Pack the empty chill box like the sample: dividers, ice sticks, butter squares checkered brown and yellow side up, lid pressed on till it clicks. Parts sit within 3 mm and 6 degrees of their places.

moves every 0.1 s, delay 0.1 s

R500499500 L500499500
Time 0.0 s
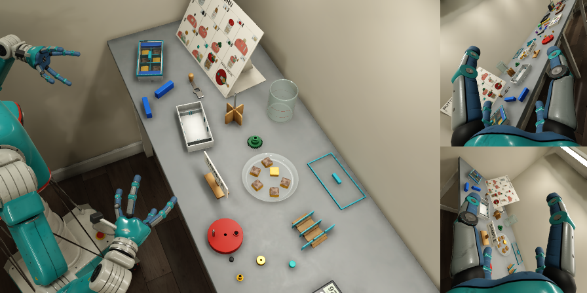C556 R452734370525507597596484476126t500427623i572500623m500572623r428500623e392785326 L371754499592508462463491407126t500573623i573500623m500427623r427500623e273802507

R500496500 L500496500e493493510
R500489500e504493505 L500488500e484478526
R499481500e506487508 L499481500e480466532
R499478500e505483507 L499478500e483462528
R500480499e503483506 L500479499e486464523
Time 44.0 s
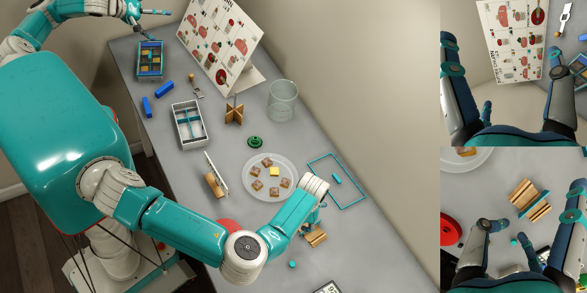C556 R558799380500600500555500417023t500482623i596500609m500518623r404500609e509726329 L443737541570557542494564423126t500573623i596500608m500427623r404500608e349741548

R505505499500499499500
hold
hold
hold
R505506504t500499500m500501500
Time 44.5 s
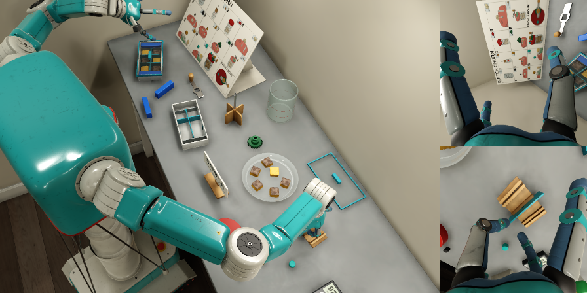C556 R562803379500600500557500418023t500482623i596500609m500518623r404500609e510729332 L443737541570557542494564423126t500573623i596500608m500427623r404500608e349741548

R510514507500501500500
R508516506
R502513502t500499500
R499511500
R499509499
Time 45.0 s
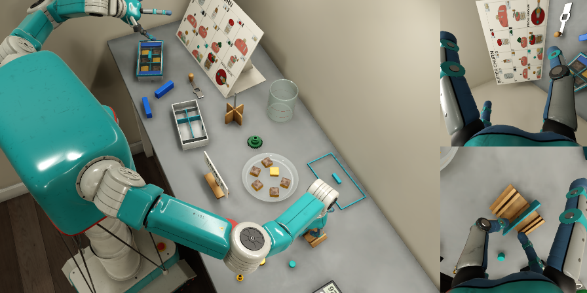C556 R565810381500600500556500417025t500481623i596500609m500519623r404500609e511734337 L443737542570557542494564423126t500573623i596500608m500427623r404500608e349741548

R500505499
hold
hold
hold
Rt500504500m500495500
hold
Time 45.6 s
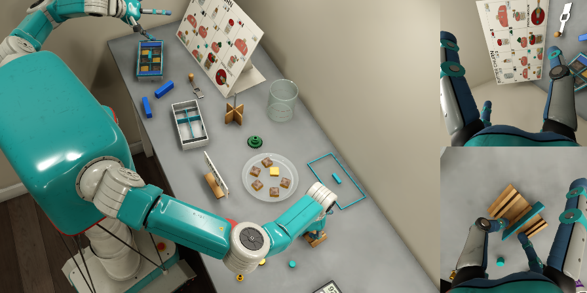C556 R565813381500600500556500417024t500481623i596500609m500519623r404500609e511735338 L443737541570557542494564423126t500573623i596500608m500427623r404500608e349741548

R499498500t500504500m500494500
Rt500504500m500494499
Rt500504500m500494499
Rt500504500m500494500
Rt500504500
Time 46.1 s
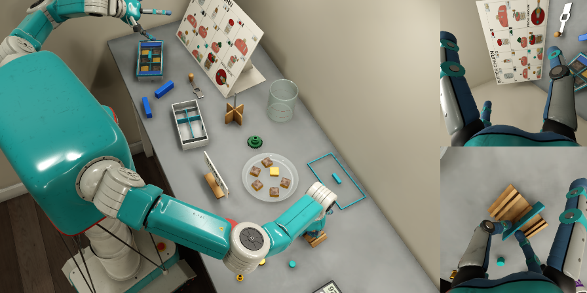C556 R564812381500600500556500417011t500487623i596500609m500511623r404500609e511735338 L443737541570557542494564423126t500573623i596500608m500427623r404500608e349741548

Rt500504500m500495500
Rt500504500m500494500
Rt500505500
Rt500505500
Rt500502499m500495497
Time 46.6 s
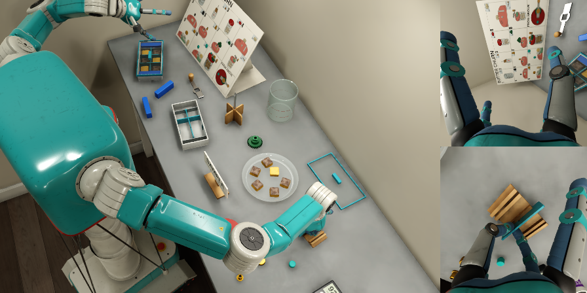C556 R565812381500600500556500417000t500492624i596500609m500506624r404500609e511735338 L443737541570557542494564423126t500573623i596500608m500427623r404500608e349741548

Rt500506496i497500502m500488492r502500502
Rt500509493i495500504m500482487r505500504
R499492499t500511493i495500504r505500505
R499479499i495500504m500484489r505500504
R495466505i495500504m500484490r505500504
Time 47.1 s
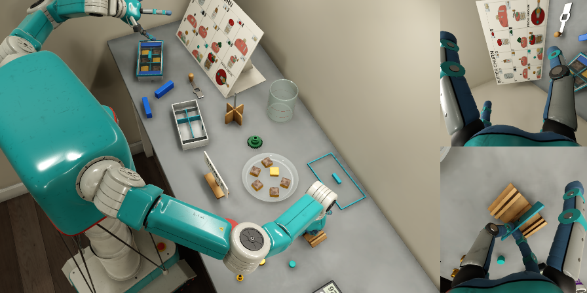C556 R564810381500600500556500417000t500493623i591500612m500504623r408500612e511734337 L443737542570557542494564423126t500573623i596500608m500427623r404500608e349741548

R485459514i494500504r506500505
R478457522t500511493i494500504
R474458525500501500500i494500504r503500502
R472462527i494500503
R470466529500501501500i494500503r502500501
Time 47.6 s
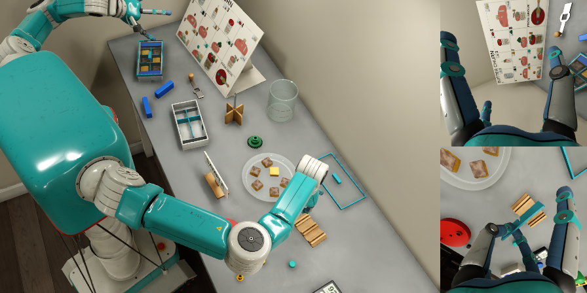C556 R555789391501600500556499417000t500493622i583500618m500504623r415500617e511724333 L443737542570557542494564423126t500573623i596500608m500427623r404500608e349741548

R468470531
R467474533500501500500t500511494i495500502r502500501
R465477535r503500502
R464480535
R464483536501501501500
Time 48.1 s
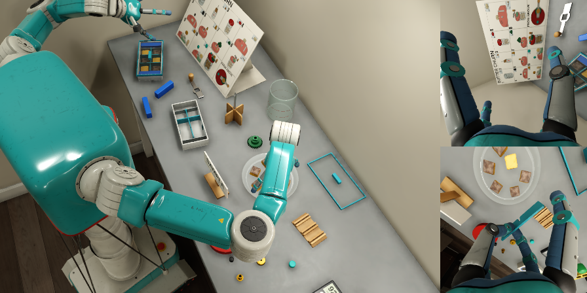C556 R537774409501600499555499416000t500493623i576500621m500504623r418500619e514720339 L443737541570557542494564423126t500573623i596500608m500427623r404500608e349741548

R463487537r501500500
R462491538r499500499
R462493537500501500500
R463496537r502500501
R463500538500501501500
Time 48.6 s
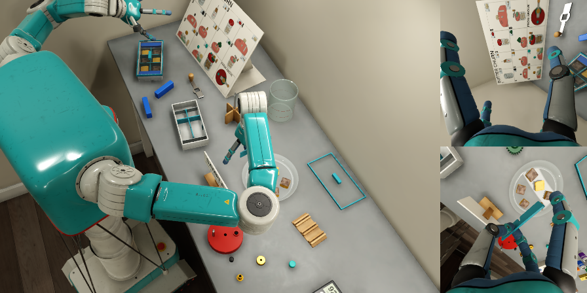C556 R514769432501600500553500415000t500493623i575500621m500504623r419500619e518723359 L443737542570557542494564423126t500573623i596500608m500427623r404500608e349741548

R462503538
R462506538
R463509536501501500500
R464512536
R465516535500501500500
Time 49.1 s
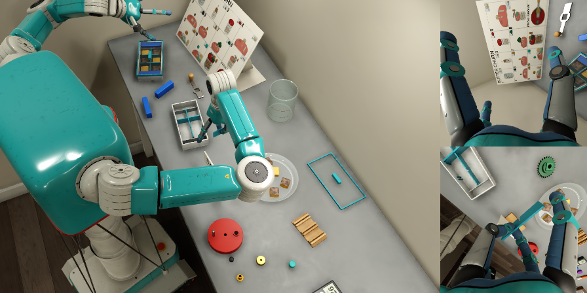C556 R496773450500600500552500415000t500493623i575500621m500504623r421500621e516727378 L443737542570557542494564423126t500573623i596500608m500427623r404500608e349741548

R465519535
R466523534
R468527532500501500500
R470531530
R472534528501501500500
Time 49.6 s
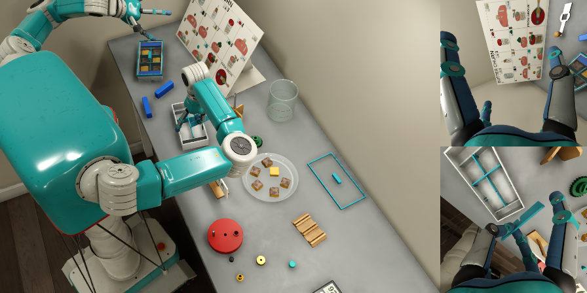C556 R478786469500600499551499414000t500493623i575500621m500504623r421500621e507734401 L443737542570557542494564423126t500573623i596500608m500427623r404500608e349741548

R476532523
R483526516
R490517509
R496507503
R499500500500501500500
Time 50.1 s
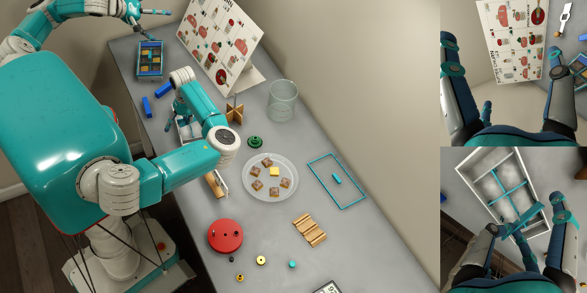C556 R468801478500600500550500414000t500493623i575500621m500504623r421500621e497742412 L443737542570557542494564423126t500573623i596500608m500427623r404500608e349741548

R500498499
hold
R499501499501500500500
R499507498503499499500
R499509497503499499500
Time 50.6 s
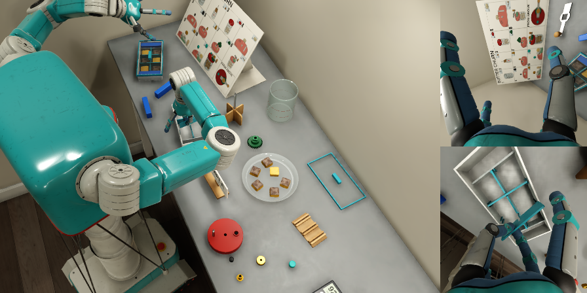C556 R468801478501600501550500413000t500493623i575500621m500504623r421500621e497743412 L443737542570557542494564423126t500573623i596500608m500427623r404500608e349741548

R499508498
R499505500501504500500
R498502501500511500500e496508500
R498500501500516500500
R498500501500517500500
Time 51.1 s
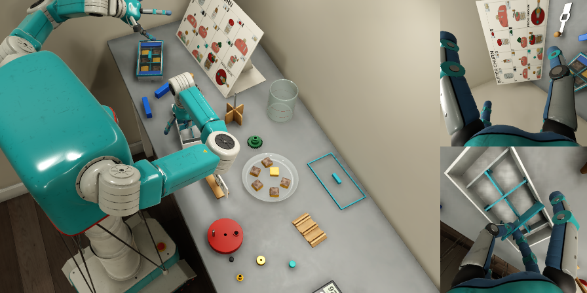C556 R468805478501600503541502409000t500493623i575500621m500504623r421500621e497746410 L443737542570557542494564423126t500573623i596500608m500427623r404500608e349741548

R499499501500513500500
R499499501500506500500
Rt500512493m500485491r501500500
hold
hold
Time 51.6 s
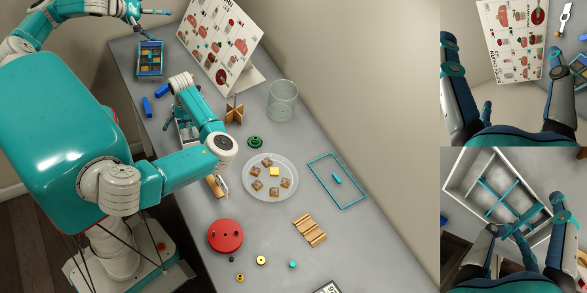C556 R468805479502600503526502404000t500493623i575500621m500504623r422500621e495747411 L443737542570557542494564423126t500573623i596500608m500427623r404500608e349741548

R500501499t500511493m500484489r502500501
R500504500
R500505499
R500504498
R500503498
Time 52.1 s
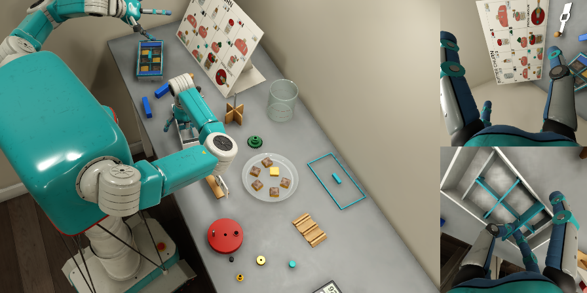C556 R468808479502600503526502404000t500494622i575500621m500505623r424500622e495748410 L443737542570557542494564423126t500573623i596500608m500427623r404500608e349741548

R499503499
R499503500
R499502500
hold
hold
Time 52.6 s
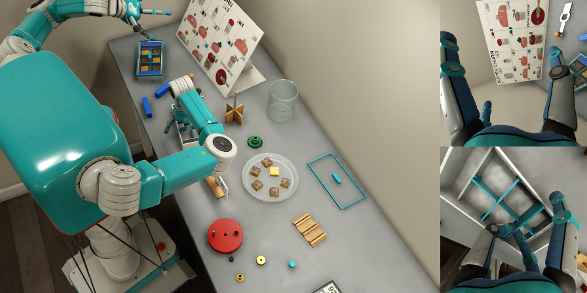C556 R468809479502600503526502404000t500494622i575500621m500505623r424500622e495749410 L443737542570557542494564423126t500573623i596500608m500427623r404500608e349741548

hold
R499502500
R499504500
R500503499
hold
hold
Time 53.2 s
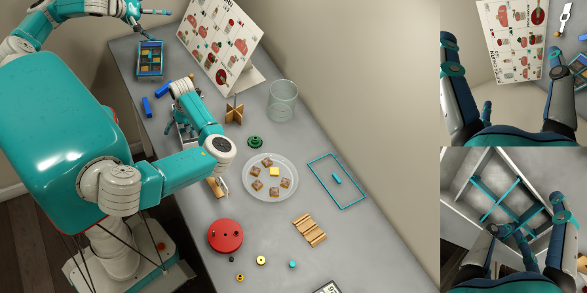C556 R468811479502600503527502404000t500494622i575500621m500505623r424500622e494750410 L443737542570557542494564423126t500573623i596500608m500427623r404500608e349741548

hold
Rt500505497m500491495 Lt500491500m500509500
Rt500501500m500499500 Lt500488500m500512500
Rt500499500m500502500 Lt500489500m500511500
Rt500498500m500503500 Lt500492499m500510499
Rt500497499m500504499 Lt500493500m500511500
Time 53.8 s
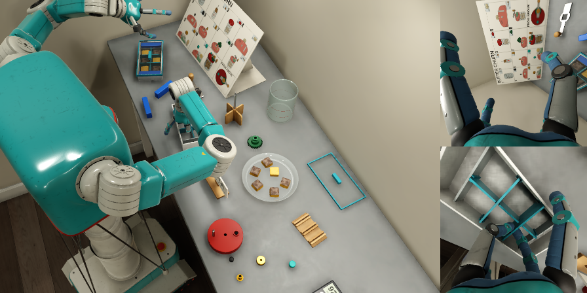C556 R468811479502600503527502404000t500492623i575500621m500506624r424500622e494750410 L443737542570557542494564423110t500562623i596500608m500438624r404500608e349741548

Rt500492499i506500497m500509499r494500497 Lt500494500m500511500
Rt500489500i513500493m500511500r488500493 Lt500494500m500512500
Rt500493501i513500493r486500491 Lt500494500m500512500
Ri514500491r489500493 Lt500493500m500512500
Ri510500493r491500493 Lt500493500m500512500
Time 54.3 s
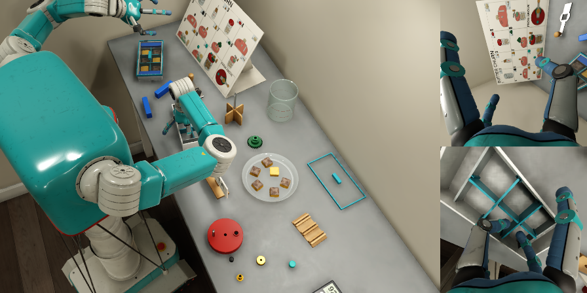C556 R468811479502600503527502404022t500482623i587500615m500517623r413500616e494750410 L443737542570557542494564423082t500551623i596500608m500456623r404500608e349741548

Rr493500495 Lt500492500m500512500
Ri504500497r495500496 Lt500492500m500512500
Lt500489500m500505500
Rr499500499 Lt500488500m500506500
Lt500488500m500504500
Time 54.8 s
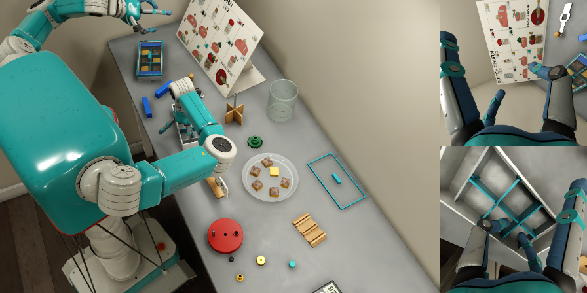C556 R468811479502600503527502404023t500482623i596500609m500518623r405500609e494750410 L443737542570557542494564423057t500540623i596500608m500470623r404500608e349741548

Rr498500498 Lt500498499m500504499
Lt500495498i499500501m500511497r501500501
Lt500499500i500500501m500502500r500500501
Rr497500497 Lt500494499m500506498
Lt500499501m500496501
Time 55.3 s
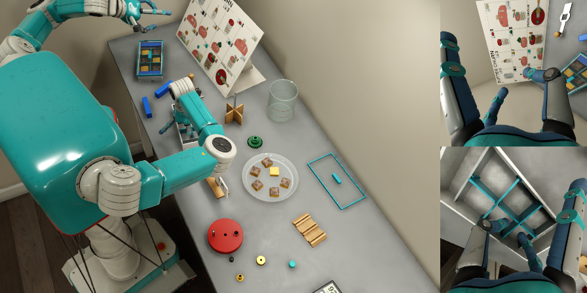C556 R468811479502600503527502404023t500482623i596500609m500518623r406500610e494750410 L443737542570557542494564423038t500529622i596500608m500478622r404500608e349741548

Lt500499500m500501500
Lt500496499i497500502m500506498r503500502
R499490500 L499504498501502504500t500499500i500500499m500499500r500500499
R499474500 L498515495501505511500t500499501i501500499m500496501r499500499
R504461496502500498500 L497526492502508515500
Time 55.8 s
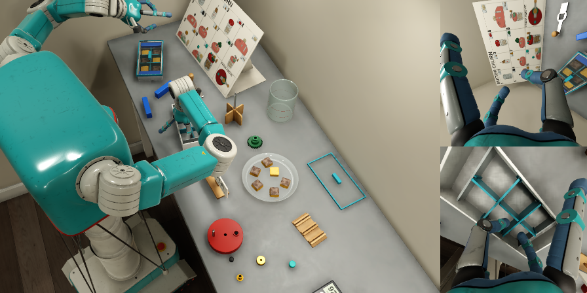C556 R468808479502600503527502404023t500482623i596500609m500518623r406500610e495749410 L442739541568560541489564424032t500525622i594500610m500480621r406500610e349740549

R512455489506500494500 L496534489502509517500
R518454484509500492500 L495537486501510517500e504506498
R522454483510500491500 L495537483500510517500e507510497
R523455482509501490500 L493536481500511516500
R523456482509501490500 L492535480500511516500
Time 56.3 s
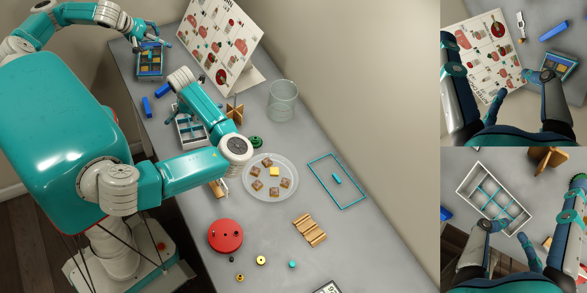C556 R477784473514598516527512405023t500482623i596500609m500518623r406500610e505738403 L440759534553579531457557430037t500526623i596500608m500475623r404500608e351742548

R524458481510500490500 L491533478499511516500
R526459479510500491500 L491532475499512515500
R527460479509500491500 L491531474498512515500
R528461479509500490500 L490530473497512515500
R529462478509500490500 L490529473497513514500e512514493
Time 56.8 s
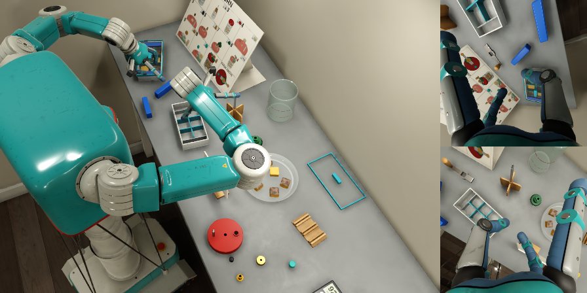C556 R492762462531589534530524408023t500482623i596500609m500518623r406500610e515726387 L435778521533592520428538442037t500526623i596500608m500475623r404500608e356746546

R530463477509500490500 L490530474497513514500
R531465476510500491500 L491532475496513513500
R532468475510500491500 L492533477495513513500
R534472474509500490500 L494530481494513513500
R537475473509500490500 L496524487494513512500
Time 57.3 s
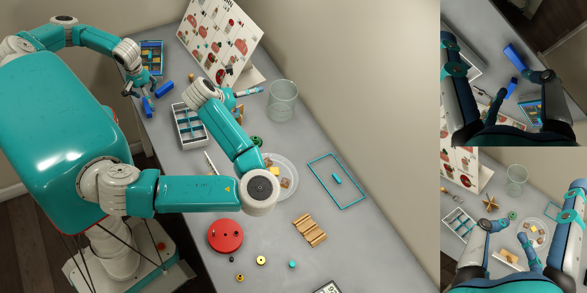C556 R512742449547572550536536414023t500482623i596500609m500518623r406500610e518715358 L429798507508600505408510463037t500526623i596500608m500475623r404500608e364754542

R534481475510500491500 L497515493495510509500
R527489480510500490500 L499505497498505504500
R516495487507500492500
L499499501500500500500
R500499499501500499500 L499499501
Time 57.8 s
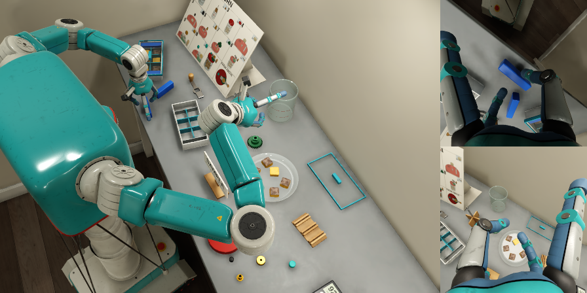C556 R524736440556558559542542420023t500482623i596500609m500518623r406500610e514714339 L428802505500600500404500471037t500526623i596500608m500475623r404500608e366755541

hold
R500499499
L500502502
L501509508500498500500
L501513510
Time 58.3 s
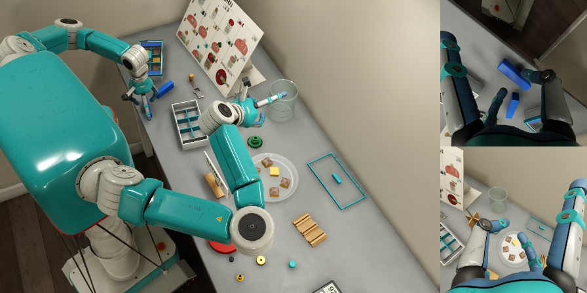C556 R525736440556557560542543420023t500482623i596500609m500518623r406500610e514714339 L429803506500600500404500471037t500526623i596500608m500475623r404500608e366755541

L500514505
L499513500e497509496
L500511499
L500506499
hold
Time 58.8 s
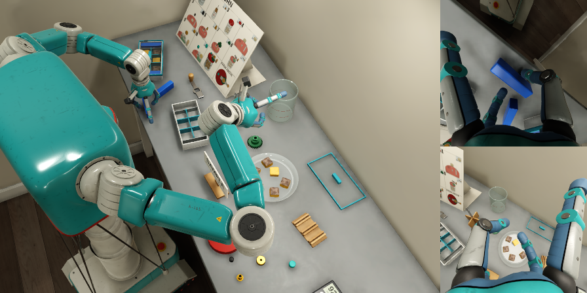C556 R525736440556557560542543420023t500482623i596500609m500518623r406500610e514714339 L429811508500600500405500470037t500526623i596500608m500475623r404500608e364758540

L499500500
hold
hold
Lt500491500m500508500
Lt500487500m500511500
Lm500511500
